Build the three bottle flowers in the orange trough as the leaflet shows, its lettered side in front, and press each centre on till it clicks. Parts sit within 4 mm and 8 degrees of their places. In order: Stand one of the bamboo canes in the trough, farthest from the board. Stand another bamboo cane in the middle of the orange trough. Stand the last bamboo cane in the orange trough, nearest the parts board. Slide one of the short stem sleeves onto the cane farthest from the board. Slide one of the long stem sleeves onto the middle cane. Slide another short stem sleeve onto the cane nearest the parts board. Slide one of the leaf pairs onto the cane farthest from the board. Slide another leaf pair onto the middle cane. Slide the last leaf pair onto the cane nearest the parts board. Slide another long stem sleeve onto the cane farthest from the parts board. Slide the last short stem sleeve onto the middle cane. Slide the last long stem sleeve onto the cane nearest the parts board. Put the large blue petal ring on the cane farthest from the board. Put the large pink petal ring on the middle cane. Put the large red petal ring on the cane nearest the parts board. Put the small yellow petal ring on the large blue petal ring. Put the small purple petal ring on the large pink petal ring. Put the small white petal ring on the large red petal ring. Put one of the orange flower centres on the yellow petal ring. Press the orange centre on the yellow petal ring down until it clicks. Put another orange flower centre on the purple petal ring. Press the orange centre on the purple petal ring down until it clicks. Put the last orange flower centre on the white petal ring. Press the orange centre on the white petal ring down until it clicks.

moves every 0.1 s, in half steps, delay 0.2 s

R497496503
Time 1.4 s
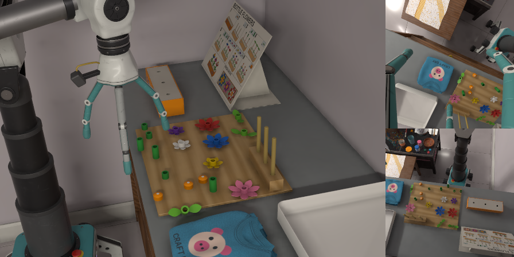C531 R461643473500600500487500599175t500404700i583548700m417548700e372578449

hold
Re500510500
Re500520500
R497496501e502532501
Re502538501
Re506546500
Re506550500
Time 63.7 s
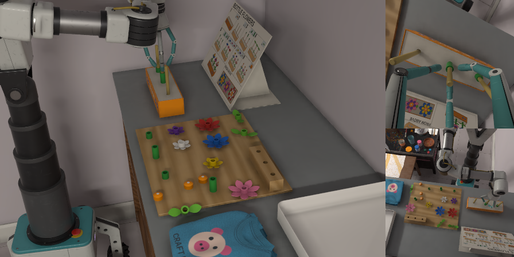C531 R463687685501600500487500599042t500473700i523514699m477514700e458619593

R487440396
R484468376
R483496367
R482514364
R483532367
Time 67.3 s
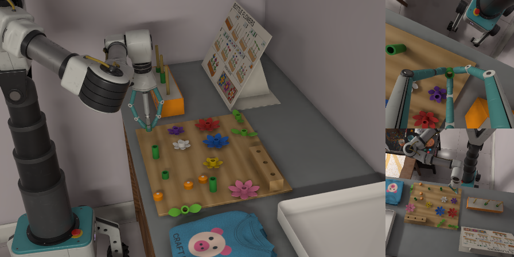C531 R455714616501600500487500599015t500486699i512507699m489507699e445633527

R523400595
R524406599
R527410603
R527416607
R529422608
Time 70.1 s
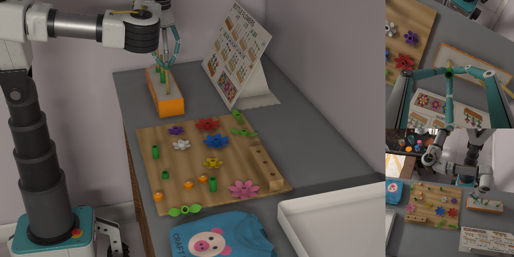C531 R469687661499600500487500599015t500485699i512507698m488506698e460622570

R497586501
R497580501
R497568501
R497548501
R497528501
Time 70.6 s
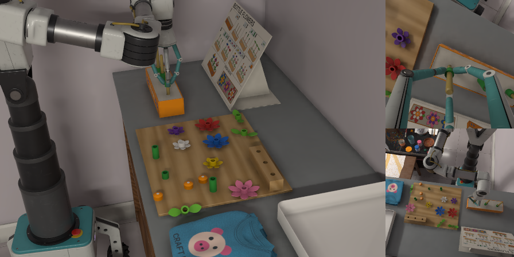C531 R469704661499600500487500599015t500485699i512507698m488506699e458631570

Re501500498
hold
hold
hold
Rt500508498i492493497m509494497
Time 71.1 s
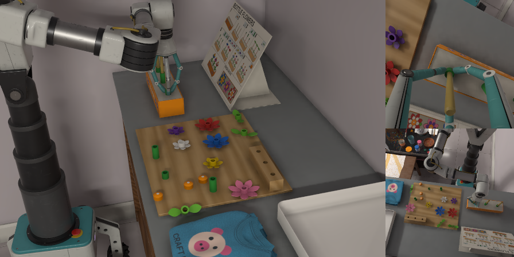C531 R469709661499600500487500599015t500485699i512507698m488506699e457632570

Rt500503499i496497499m504497499
Rt500499500i501500500m499500500
Rt500499500i501501500m499500500
Rt500498500i501501500m498501500
Rt500498500i502501500m498501500
Rt500496500i504502500m496502500
Rt500491500i508505500m491506500
Ri508504501
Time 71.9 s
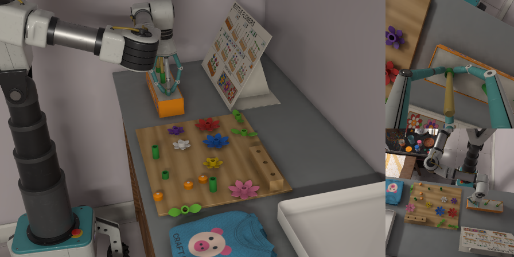C531 R469710661499600500487500599023t500481699i515509699m485508699e457632570

hold
Rt500498501
R499496502
R499492502
R499478502
R497462503
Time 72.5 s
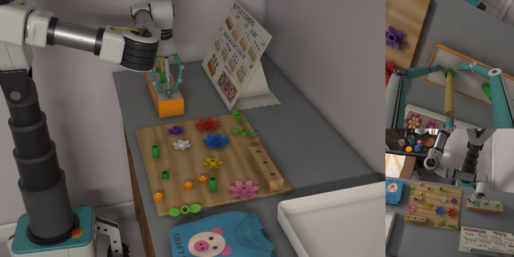C531 R469709661499600500487500599041t500472700i523513699m477513699e457632570

R497434503
R497406501
R497382501
R500370500
R515382495499502502500
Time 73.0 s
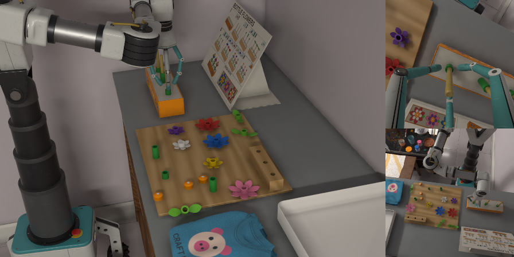C531 R469698661499600500487500599041t500472700i523513699m477513699e459625570

R537406487499508502500
R568452475500514500500
R593496465498520499500e500490478
R606536460498522499500e497506480
R611560457498524499500
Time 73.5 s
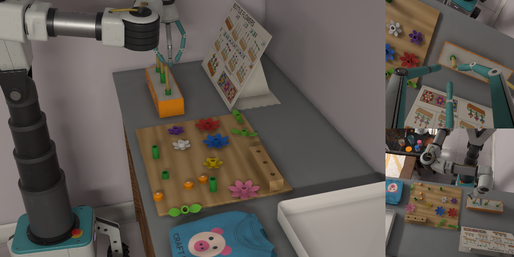C531 R476679658499600500492500600041t500472700i523513699m477513699e460617568

R608576459501522498500
R606582460501522498500
R603586461501522498500
R601586460499522497500
R601590462500522496500
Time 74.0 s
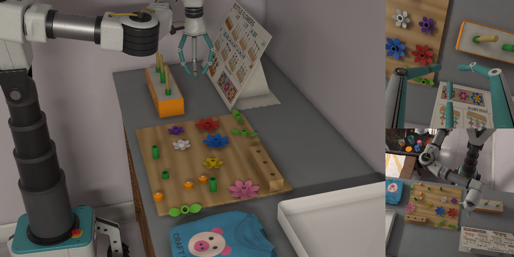C531 R501694648498600500510500599041t500472700i523513699m477513699e459622567

R599590461500520496500
R593586465500520496500
R586580467499518497500
R570564476499514497500
R550546481501510498500
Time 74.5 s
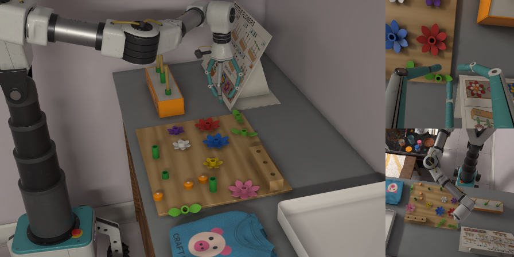C531 R520711641499600500524500597041t500472700i523513699m477513699e458629575

R530524490501506496500
R513510494
hold
hold
hold
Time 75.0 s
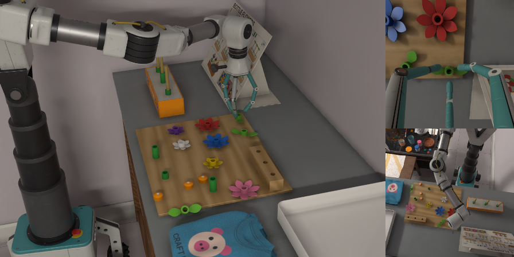C531 R529719637500600500529500596041t500472700i523513699m477513699e457631581

hold
hold
hold
R497494501
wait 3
R495510502t500502500i499499500
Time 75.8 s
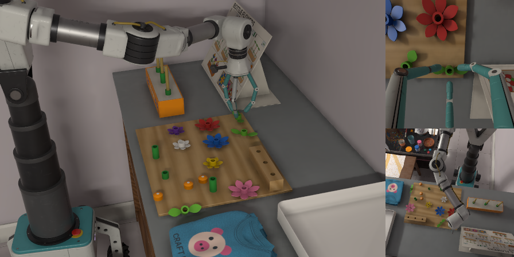C531 R529719637500600500530500596041t500472700i523513699m477513699e457631580

R495522502t500508500i494497500m505497501
R495526502t500513500i490494500m509495501e498506516
R497518501t500506500i491495500m510494500
Rt500505500i496498500m505497500
Rt500504499i497499499m503498499
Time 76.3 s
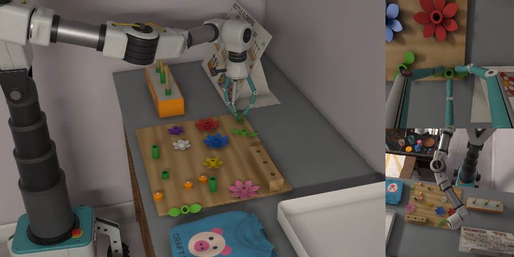C531 R529723638500600500529500596020t500484700i514508699m485509700e457632582

Rt500509497i493496497m508496497
R497496501t500511496i487492495m513492494
R496482500t500511496m514492494
R495460502t500510497i487491495m513492495
R491428507
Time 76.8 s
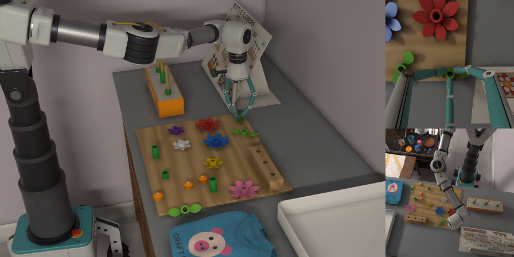C531 R529723638500600500529500596016t500486699i513508699m487508699e457632582

R481402516
R466384532i486492495
R450382545
R436386561e511452498
R425398572e509456510
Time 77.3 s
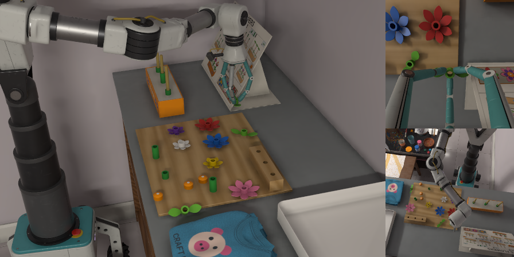C531 R525704642501600501529499596016t500486699i512508699m487508699e459625576

R417410581e507460522
R410424587
R406434592499500502500
R403444595
R400452596
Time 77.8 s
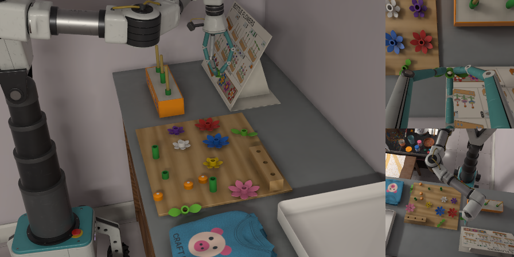C531 R506685660501600500530500596016t500486699i512508699m487508699e460617579

R397460599
R397466599e491488567
R396472601e488486570
R396478601499498502500
R396482601
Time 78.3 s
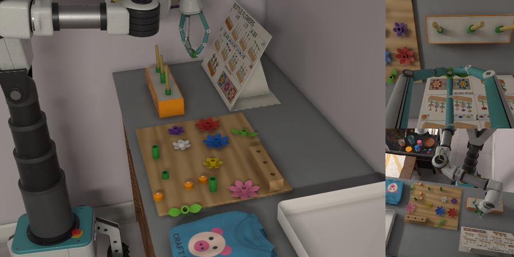C531 R488678679500600500530500596016t500486699i512508699m487508699e459614592

R394488602
R396494601
R400502596
R410508587
R428510569
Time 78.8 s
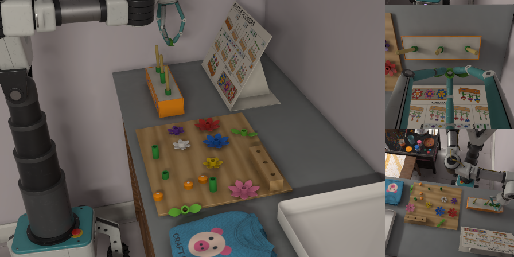C531 R465676701500600499529501596016t500486699i512508699m487508699e453614610

R449512549503500499500
R470508527m513493495
hold
hold
hold
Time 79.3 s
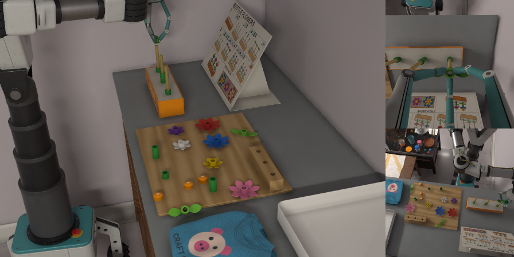C531 R457678710500600500529500596016t500486699i512508699m488508699e449615618

hold
hold
hold
R499498497
hold
R499500497498500499500
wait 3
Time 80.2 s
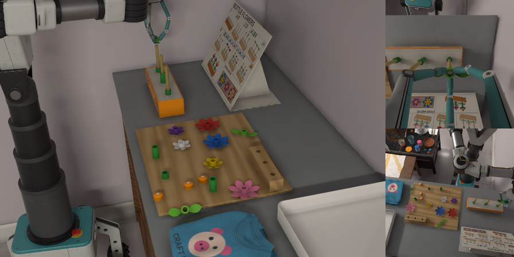C531 R457679709500600500529500596016t500486699i512508699m488508699e449615618

R500504500501496503500
R500512500502492505500
R501520498
R499522497e501508496
R498530499e500508500
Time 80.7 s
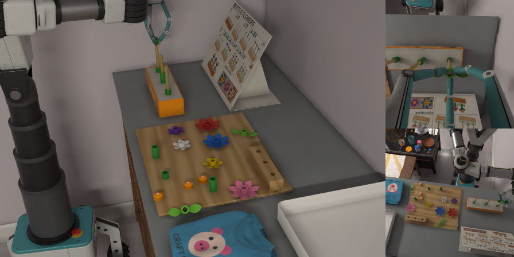C531 R457680709498600501526500597016t500486699i512508699m488508699e449616618

R497540501
R497554501
R498564499
R496570499
R498572499
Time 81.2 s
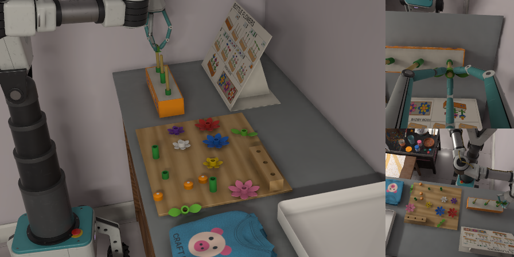C531 R457690709498600501525500597016t500486699i512508699m488508699e449620617

R498566499
R498558499
R496540500
R497524501
hold
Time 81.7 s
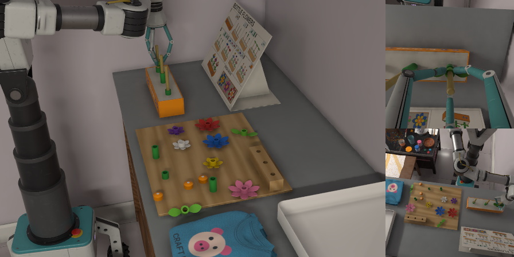C531 R457704709498600501525500597016t500486699i512508699m488508699e447628617

Ri486492494m512493496
hold
hold
Rt500505499i493496498m506496498
R498500499t500499500i501500500m501500500
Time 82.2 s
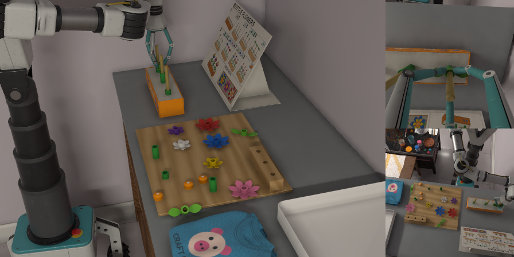C531 R457705709498600501525500597016t500486699i512508699m487508699e447628618

R498498499m500501500
R498496499t500499500i502501500m499501500
R498492499t500498500m498501500
R498486499t500497500i502501500m498501500
R498472499t500491500i507504500m493504500
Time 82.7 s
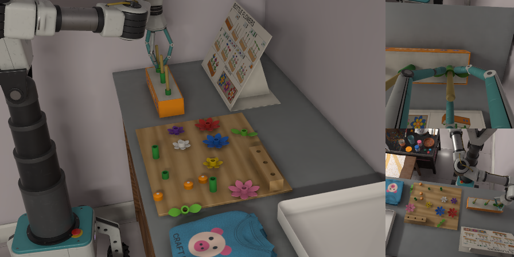C531 R457704709498600501525500597021t500484699i514509699m485509699e447628617

R498456499t500490500i508504500m492504500
R497430501i507503500
R498404499e512448502
R502386494500498500500m499500500e515438495
R511384483500494500500e518438486
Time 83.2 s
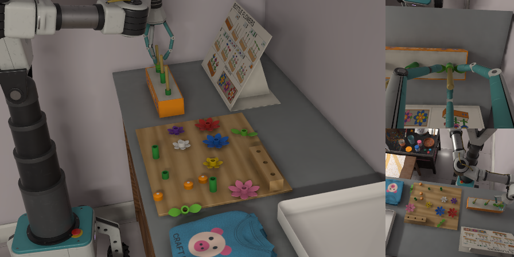C531 R457694709498600501525500597041t500473699i523514699m477514699e448623617

R531406454500488500500e527454459
R552436428500480500500e534470436
R571470405500474500500e538486414
R580496394500472500500
R583514391498470499500
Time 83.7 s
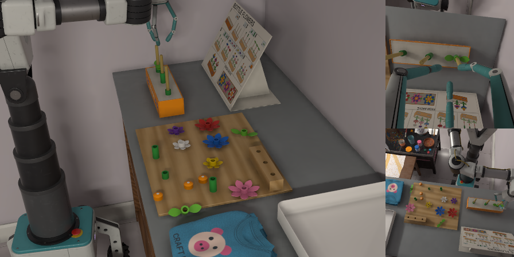C531 R465677700498600501516499599041t500473699i524514699m477514699e454614608

R581524390498470499500
R581532392498470499500
R581538392500472500500
R580542394500472500500
R579546396501472498500e507514415
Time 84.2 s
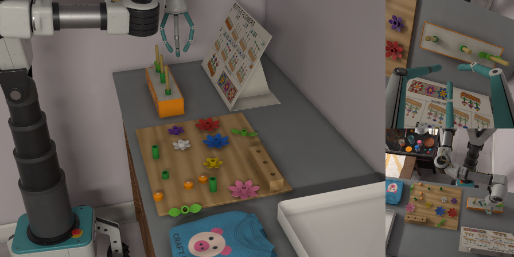C531 R482682677498600501495499600041t500473699i524514699m477514699e459617587

R579546398499472497500
R577548397499472497500
R576550399499472497500
R576554399498472499500
R578554399499472497500
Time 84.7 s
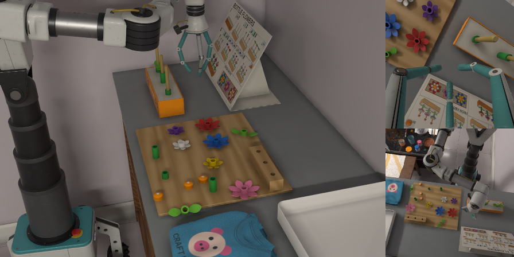C531 R499692654499600501474499597041t500473699i524514699m477514699e460620571

R578554399499472497500
R575556401501472498500
R575558401500474500500e492514465
R575560402501474498500e495514474
R575560402499474497500
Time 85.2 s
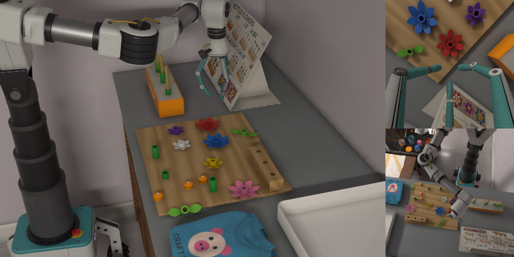C531 R517705631499600500454499589041t500473699i524514699m477514699e458624561

R568560408499474497500
R562556417499478497500
R549544435499482497500
R535532454499488497500
R518518475499492497500
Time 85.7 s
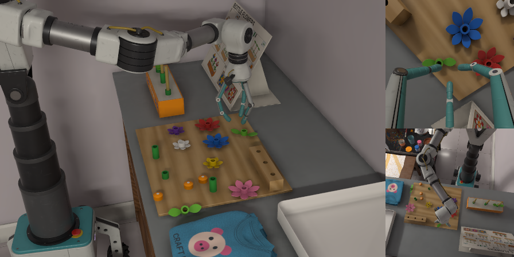C531 R530717614499600500441499581041t500473699i524514699m477514699e457628559

hold
hold
hold
hold
hold
hold
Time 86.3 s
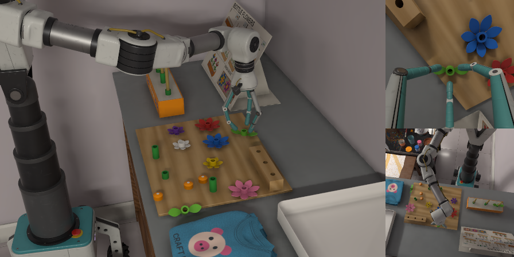C531 R532719611500600500438500579041t500473699i524514699m477514699e457629559

R496496505
hold
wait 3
R496510500t500505500i496497500m505497500
R496522500t500510500i491495500m510494500
R496524500t500511500i490494500m510494500
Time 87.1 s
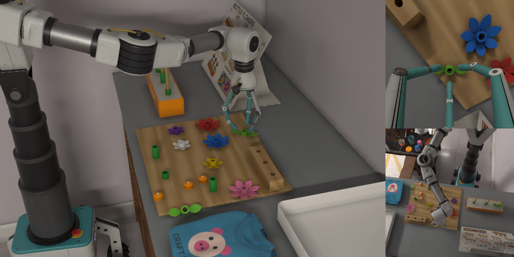C531 R532719611500600500438500579039t500474699i523513699m478513699e457629559

R497516501t500502499i497498499m503498499
Rt500506498i492495497m508495497
Rt500499500i500501500m501500500
Rt500503500i496498499m505497499
R497496501t500507498i491495497m509495497
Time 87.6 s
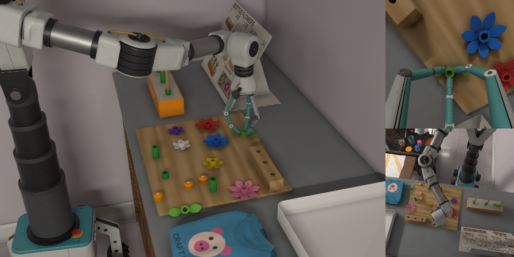C531 R532723611500600500438500579019t500483699i514508699m487508699e457631560

R495484502t500509497i489493496m511494496
R494464504500502500500t500506498i492495497m508495497
R483436515500506500500i493495498e507470483
R472414528500510500500i492495498e508460480
R457402545500516500500e506458479
R442400561500522500500t500506499i491494497e506460485
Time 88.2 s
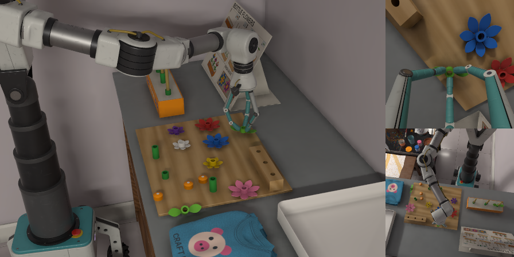C531 R531717612500600500440500580017t500484698i513508698m488507699e457627557

R429404573499526502500m509494497
R422412579499530502500t500507498
R418420584499530502500t500509497i490493496m510494496
R416426590500532500500t500510497i489493496m511494496
R412434593500534500500
